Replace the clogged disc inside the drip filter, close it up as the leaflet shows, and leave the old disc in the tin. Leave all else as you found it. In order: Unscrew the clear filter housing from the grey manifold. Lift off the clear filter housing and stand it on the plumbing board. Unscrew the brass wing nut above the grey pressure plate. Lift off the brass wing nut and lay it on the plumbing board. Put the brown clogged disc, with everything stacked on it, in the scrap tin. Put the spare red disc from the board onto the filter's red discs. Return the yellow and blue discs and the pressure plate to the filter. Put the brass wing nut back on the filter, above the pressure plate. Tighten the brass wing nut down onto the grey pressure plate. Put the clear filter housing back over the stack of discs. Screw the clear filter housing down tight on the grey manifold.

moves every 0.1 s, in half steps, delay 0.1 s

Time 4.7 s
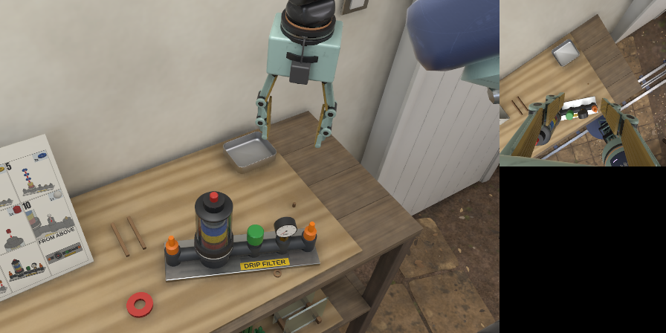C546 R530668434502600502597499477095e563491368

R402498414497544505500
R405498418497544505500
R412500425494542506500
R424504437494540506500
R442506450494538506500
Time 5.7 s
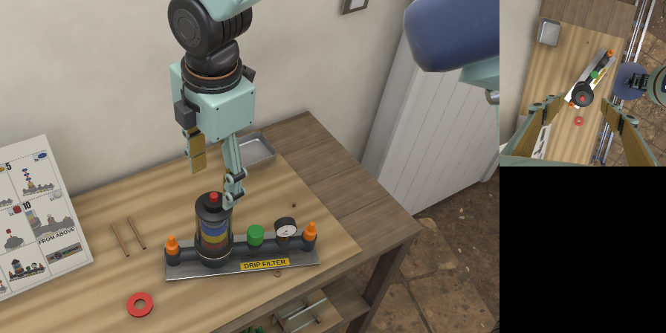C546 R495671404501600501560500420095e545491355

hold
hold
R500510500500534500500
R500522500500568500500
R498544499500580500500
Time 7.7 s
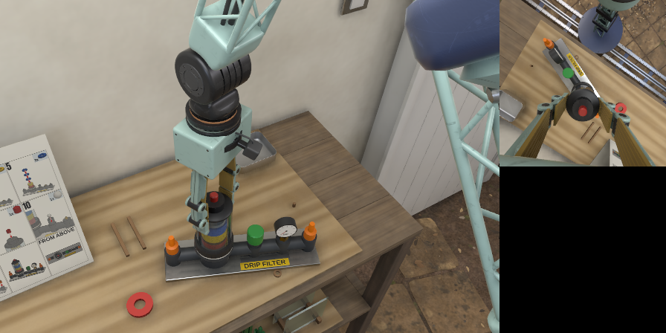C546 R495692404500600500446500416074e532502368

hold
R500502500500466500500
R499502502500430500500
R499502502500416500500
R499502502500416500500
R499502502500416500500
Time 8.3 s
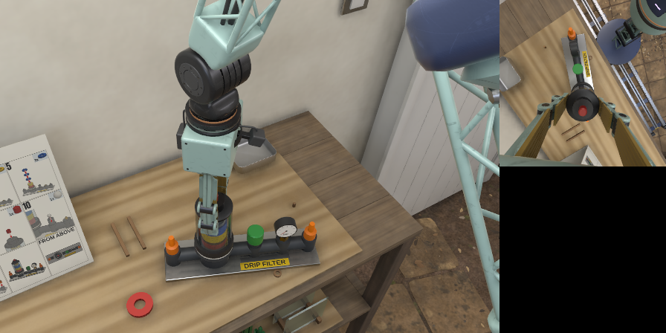C546 R495692404500600500491500400074e532502368

R499502502500418500500
R499502502500418500500
R499502502500416500500
R500502500500418500500
R500502500500420500500
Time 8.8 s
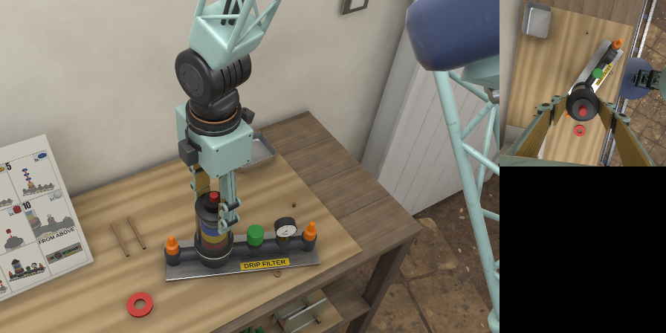C546 R495692404500600500564500423074e532501368

R500502500500420500500
R500502500500418500500
R500502500500420500500
R500502500500420500500
R500502500500420500500
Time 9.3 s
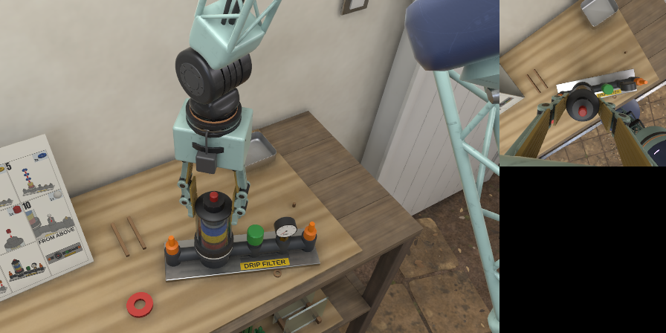C546 R495692404500600500599500488074e532501368

R500502500500420500500
R500502500500422500500
R500502500500420500500
R500502500500420500500
R500502500500420500500
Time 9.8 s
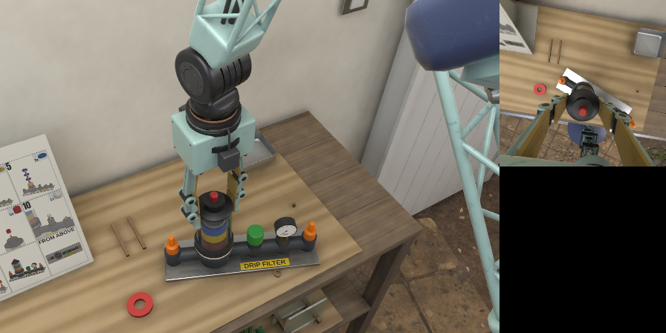C546 R494692404500600500580500560074e532501368

R500502500500420500500
R500502500500420500500
R500502500500420500500
R500502500500420500500
R500502500500420500500
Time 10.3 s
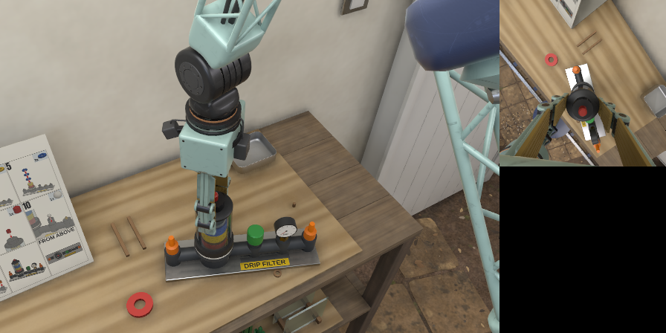C546 R494692404500600500518500598074e532501368

R500502500500420500500
R500502500500420500500
R500502500500420500500
R500502500500420500500
R500502500500422500500
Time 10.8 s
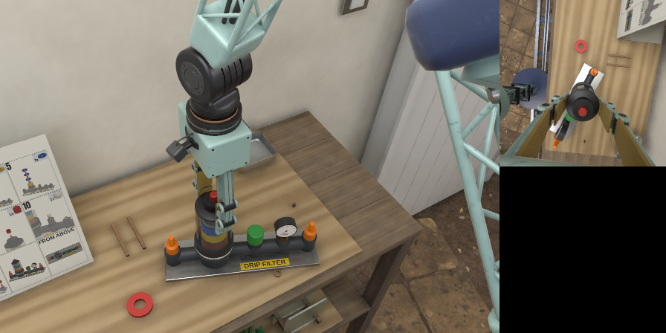C546 R494692404500600500445500584074e532501368

R499502502500422500500
R499502502500420500500
R499502502500420500500
R499502502500420500500
R499502502502420501500
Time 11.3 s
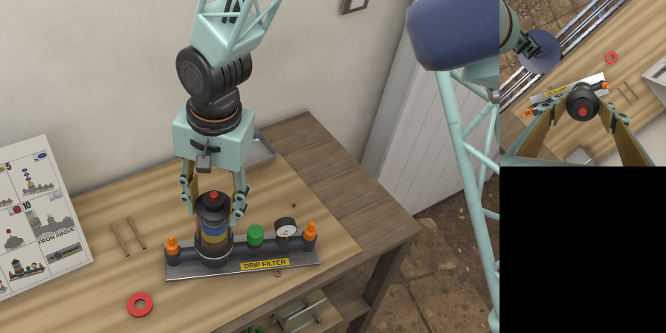C546 R494692404500600499403500524074e532501368

R499502502502420501500
R499502502502418501500
R499502502502418501500
R499502502500428500514
R499502502500458500500
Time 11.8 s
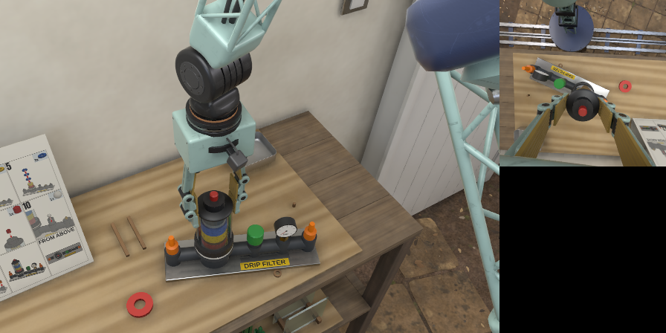C546 R495691404500600500413500450074e532501368

hold
hold
R500500500500512500500
R500500500500542500500
R500500500500570500500
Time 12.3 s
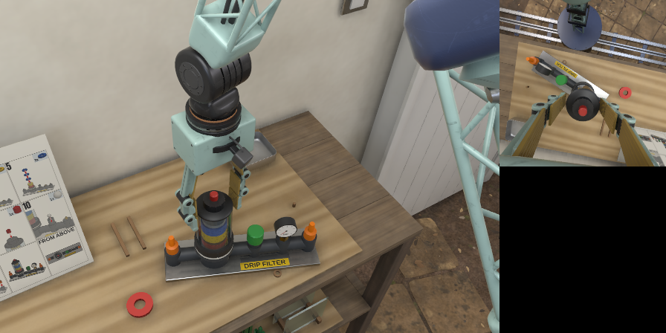C546 R494692404500600500415500447088e532501368

R500500500500582500500
R500500500500580500500
R500500500500580500500
R500500500500578500500
R500500500500578500500
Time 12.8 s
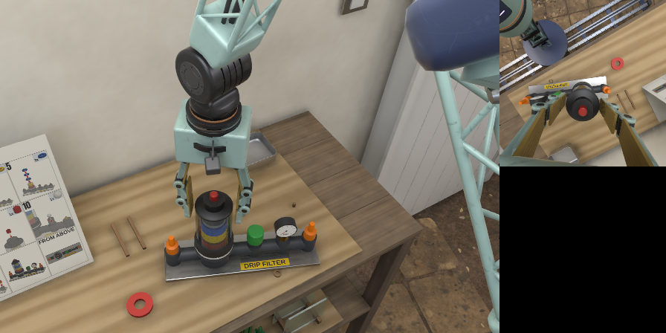C546 R494692404500600500402500520088e532501368

R500500500500578500500
R500500500500578500500
R500500500500580500500
R500500500500580500500
R500500500500578500500
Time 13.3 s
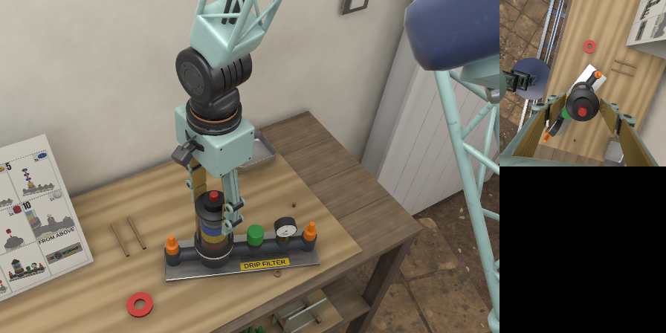C546 R495692404500600500442500581088e532501368

R500500500500578500500
R500500500500578500500
R500500500500578500500
R500500500500578500500
R500500500500578500500
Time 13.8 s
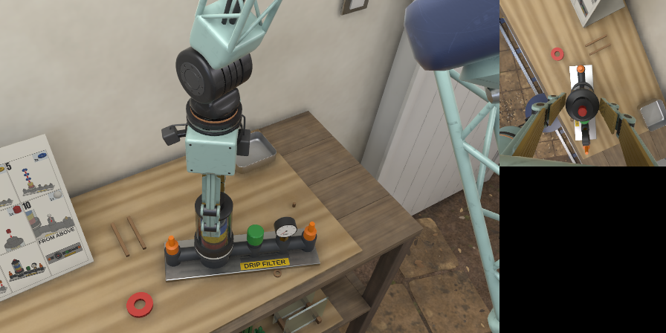C546 R495692404500600500513500599088e532501368

R500500500500578500500
R500500500500578500500
R498500499500580500500
R498500499500578500500
R500500500500578500500
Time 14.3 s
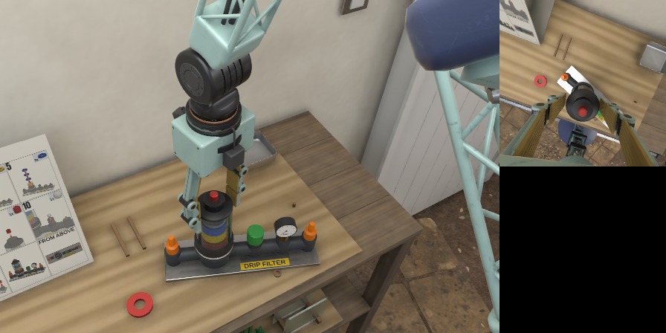C546 R494692404500600500578500563088e532501368

R502500501500578500500
R500500500500578500500
R500500500500578500500
R500500500500578500500
R500500500499580502500
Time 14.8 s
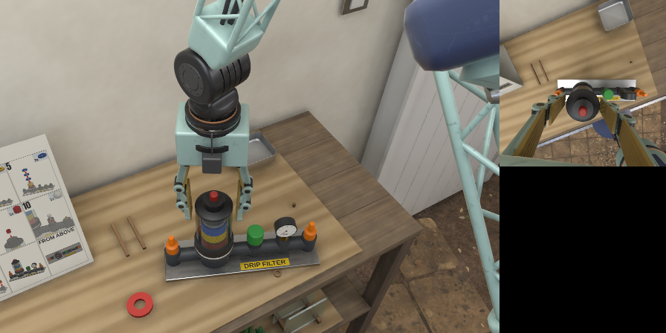C546 R495692404500600500600500493088e532501368

R500500500499580502500
R500500500500578500500
R500500500500578500500
R500500500500580500500
R500500500500580500500
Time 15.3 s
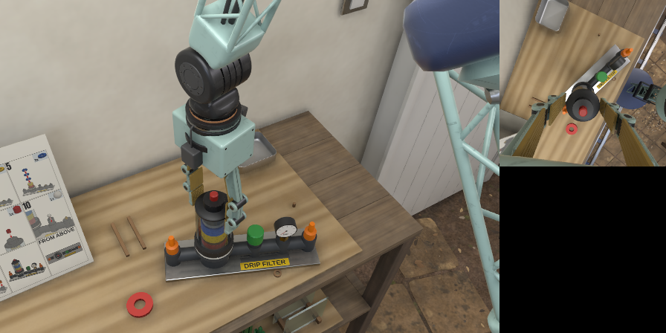C546 R494692404500600500568500426088e532501368

R498500499500580500500
R500500500500582500500
R500500500500582500500
R500500500500582500500
R500500500500582500500
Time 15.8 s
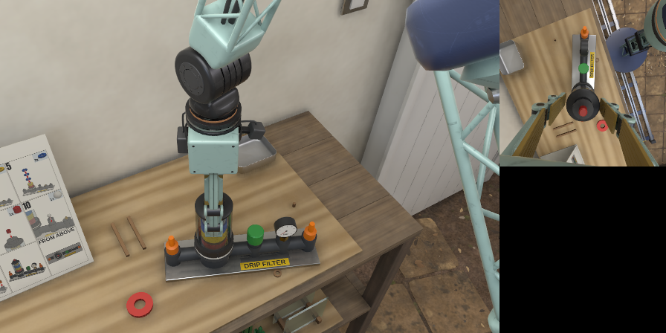C546 R494692404500600500497500400088e532501368

R500500500500582500500
R500500500500564500460
R500500500500532500460
R500500500500508500460
R500500500500500500460
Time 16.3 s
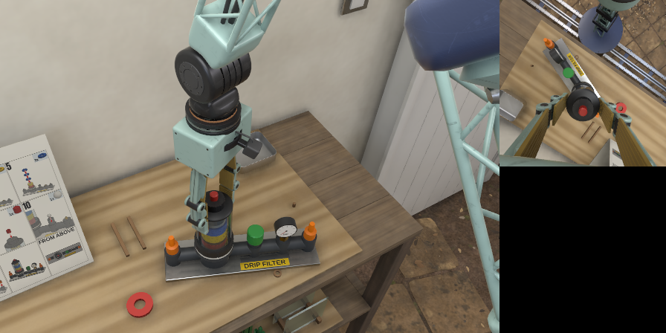C546 R494692404500600500445500416074e532501368

R500500500500498500490
R500500500500498500490
R500500500500500500490
hold
hold
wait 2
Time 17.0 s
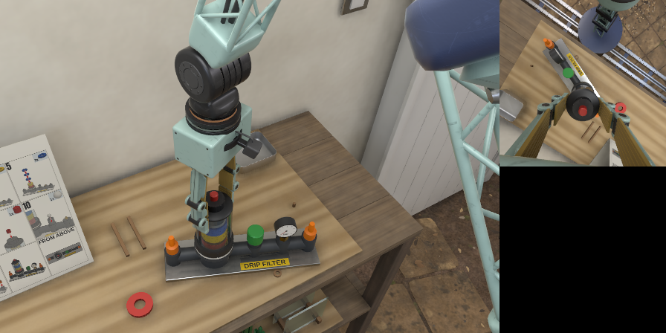C546 R494692404500600500445500416074e532501368

R500502500500464500500
R500502500500430500500
R500502500500418500500
R500502500500418500500
R500502500500416500500
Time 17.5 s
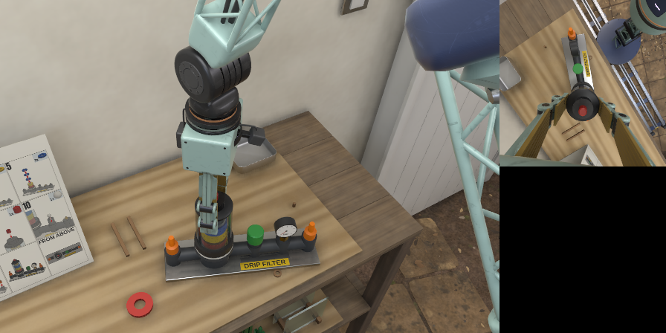C546 R494691404500600500491500400074e532501368

R500502500500416500500
R502502501500416500500
R502502501500418500500
R500502500500418500500
R499502502500420500500
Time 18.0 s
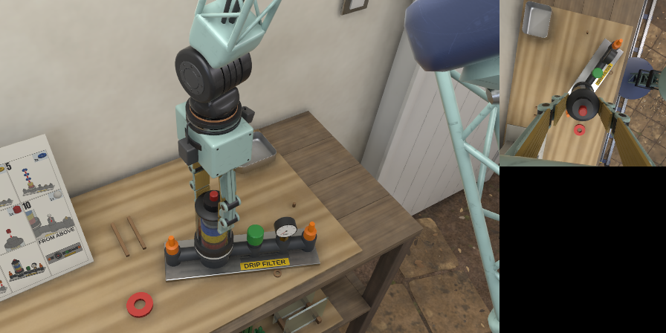C546 R494691404500600500564500423074e533501368

R499502502500420500500
R499502502500420500500
R499502502500420500500
R499502502500420500500
R499502502502420501500
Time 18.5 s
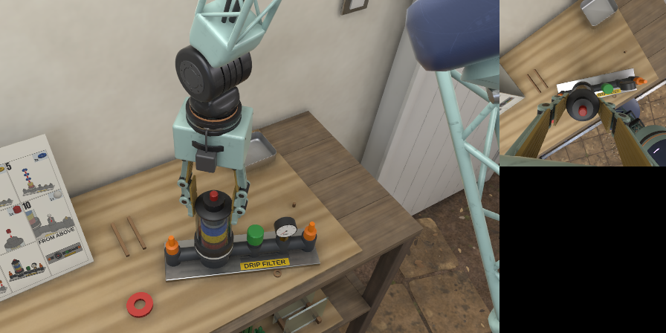C546 R494691404500600500599500488074e533501368

R499502502502418501500
R499502502502418501500
R499502502500420500500
R499502502500420500500
R499502502500420500500
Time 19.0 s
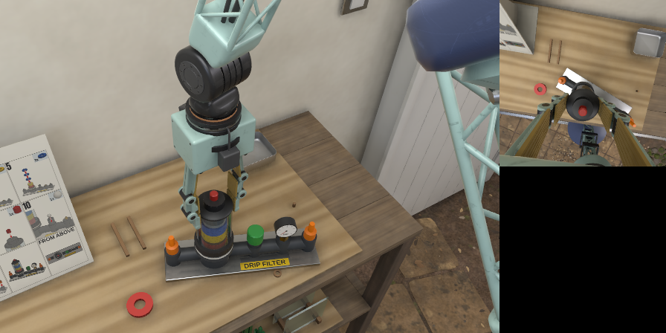C546 R495691404500600500581500559074e533501368

R499502502502420501500
R499502502502420501500
R499502502500420500500
R499502502500420500500
R499502502500420500500
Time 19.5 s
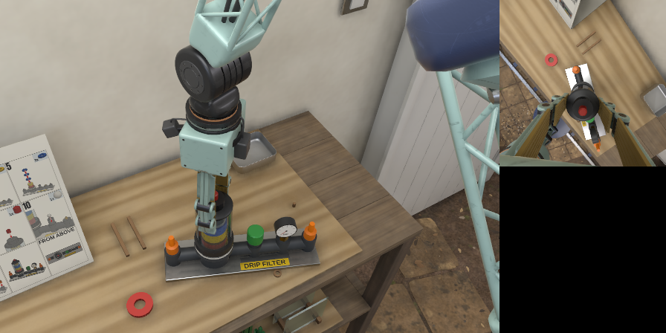C546 R495691404500600500518500598074e533501368

R499502502500420500500
R499502502500420500500
R500502500500420500500
R500502500500418500500
R500502500500420500500
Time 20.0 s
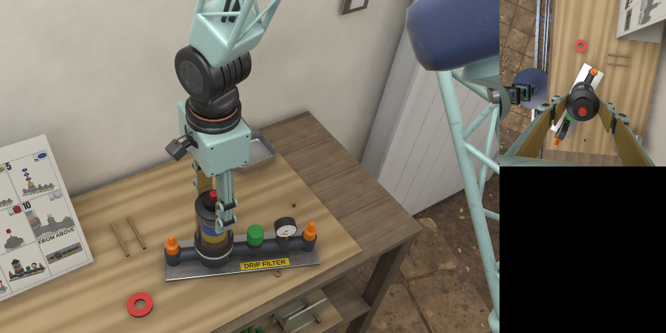C546 R495691404500600500446500584073e533501368

R499502502500420500500
R500502500500420500500
R500502500500420500500
R500502500500420500500
R500502500500420500500
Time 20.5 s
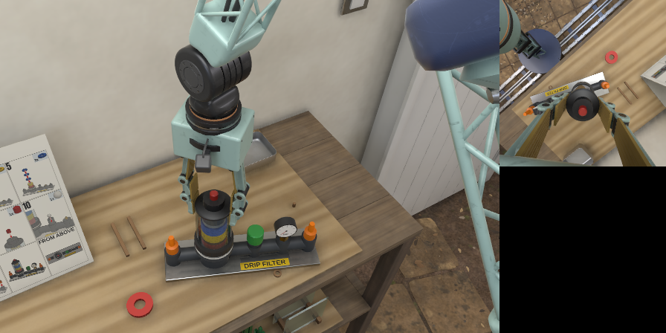C546 R495691404500600500403500524073e533501368

R500502500500420500500
R500502500500418500500
R500502500500418500500
R500502500500428500515
R500502500500458500500
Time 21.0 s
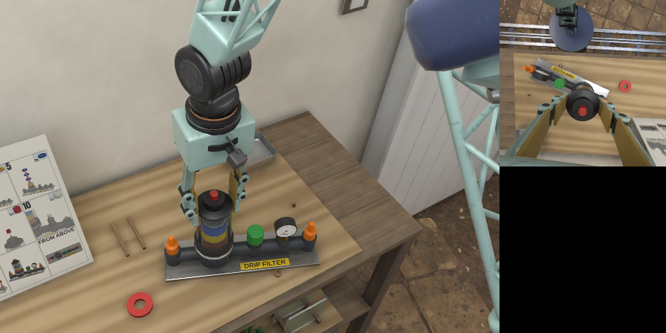C546 R494691404500600500413500451073e533501368

hold
hold
hold
R500500500
R500500500500510500500
R500500500500542500500
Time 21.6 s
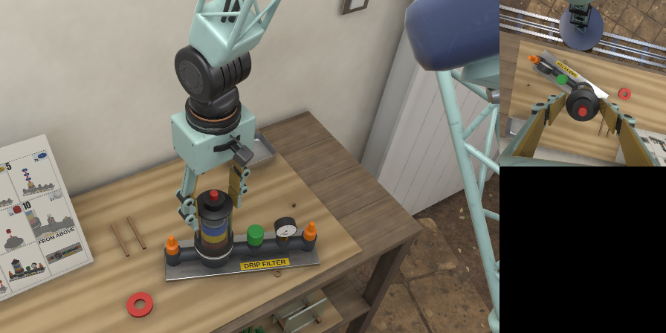C546 R494691404500600500419500441089e533501368

R500500500500570500500
R500500500500580500500
R500500500500580500500
R500500500500580500500
R500500500500580500500
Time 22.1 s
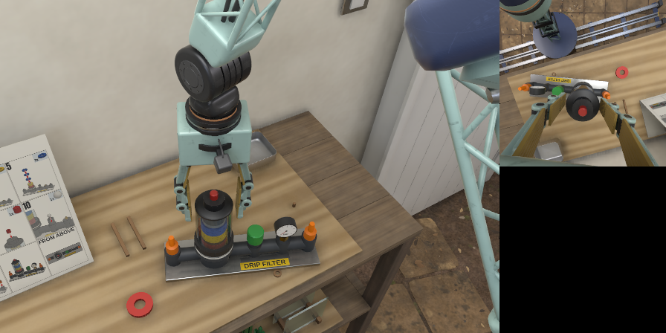C546 R494691404500600500400500496089e533501368

R500500500500578500500
R500500500500578500500
R500500500500578500500
R500500500500578500500
R500500500500578500500
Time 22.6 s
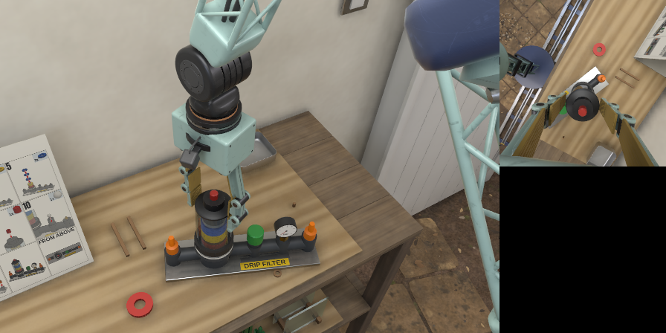C546 R494691404500600500425500566089e533501368

R500500500500580500500
R500500500500580500500
R500500500500578500500
R500500500500578500500
R500500500500578500500
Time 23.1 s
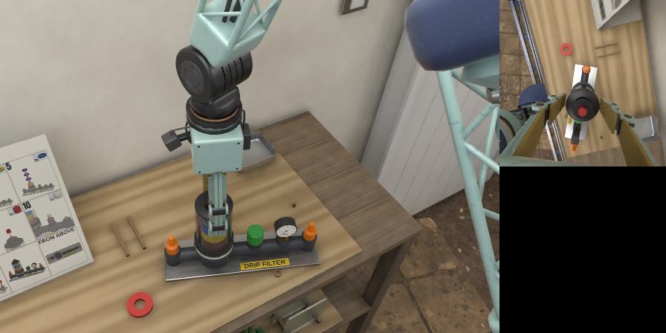C546 R495691404500600500491500600089e533501368

R500500500500578500500
R500500500500578500500
R500500500500580500500
R500500500500580500500
R499500502500578500500
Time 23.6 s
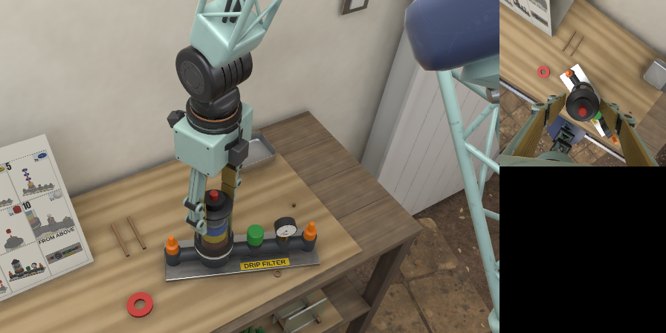C546 R495691404500600500562500579089e533501368

R500500500500578500500
R500500500500578500500
R500500500500578500500
R500500500500578500500
R500500500500578500500
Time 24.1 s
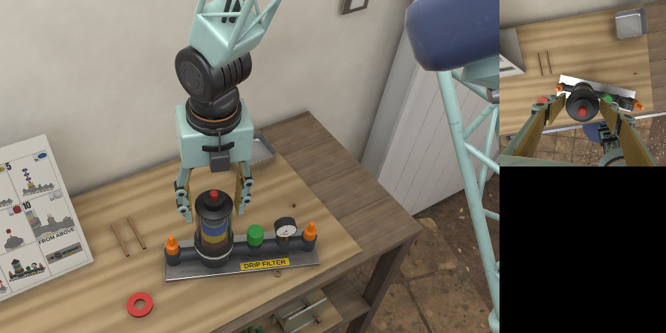C546 R495691404500600500599500515089e533501368

R500500500500578500500
R500500500500578500500
R500500500500578500500
R500500500500580500500
R500500500500580500500
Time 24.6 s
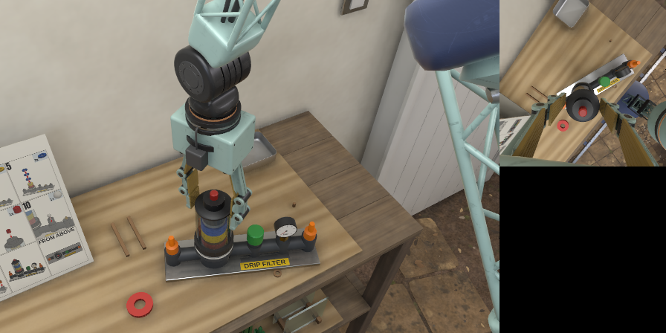C546 R495691404500600500583500444089e533501368

R500500500500580500500
R500500500500580500500
R500500500500582500500
R500500500500582500500
R500500500500582500500
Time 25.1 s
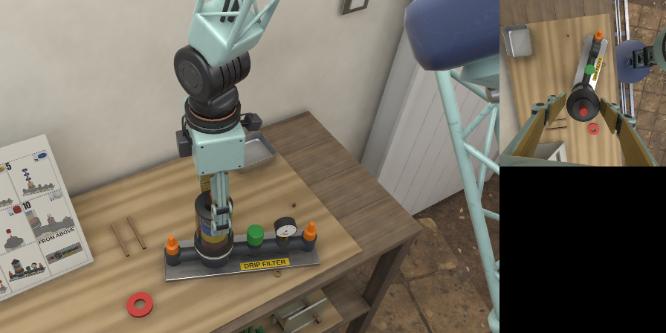C546 R494691404501600500520500402089e533501368

R500500500502582501500
R500500500502580501500
R499500497500566500460
R500500500500534500460
R500500500500508500460
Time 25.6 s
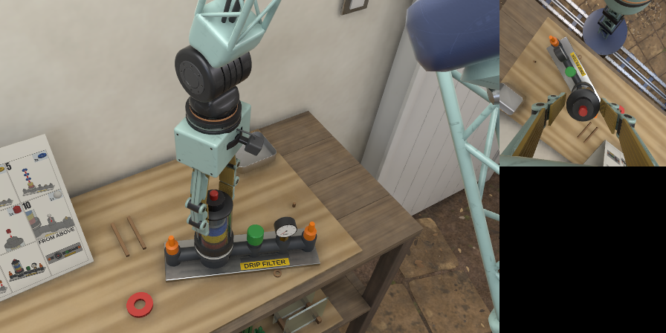C546 R495691404500600500449500414088e533501368

R500500500500498500460
R500500500500498500490
R500500500500498500490
R500500500500500500490
hold
hold
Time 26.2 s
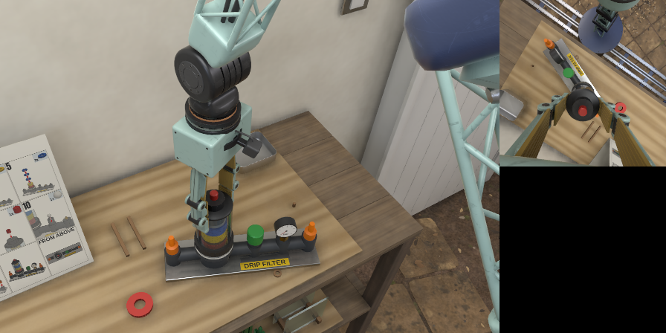C546 R494691404500600500445500416074e533501368

hold
hold
R500500500500464500500
R500500500500430500500
R500500500500416500500
R500502500500416500500
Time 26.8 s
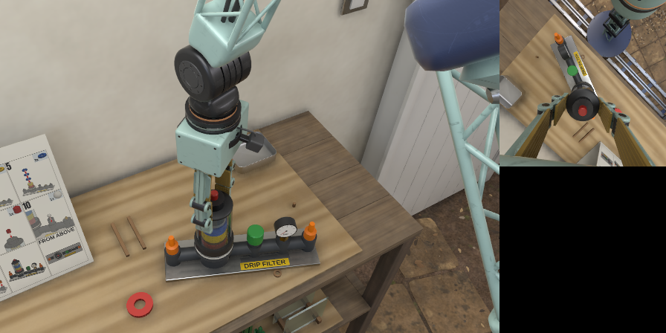C546 R494691404500600500468500405074e533501367

R500502500500416500500
R499502502500416500500
R499502502500418500500
R499502502500418500500
R501502503500418500500
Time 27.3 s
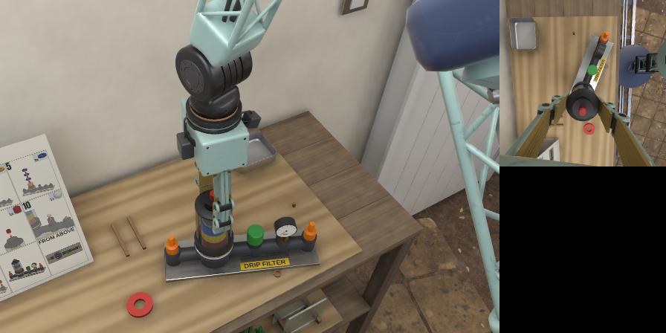C546 R494691404500600500544500410073e533501368

R499502502501418498500
R499502502501420498500
R499502502500420500500
R501502503500420500500
R499502502500420500500
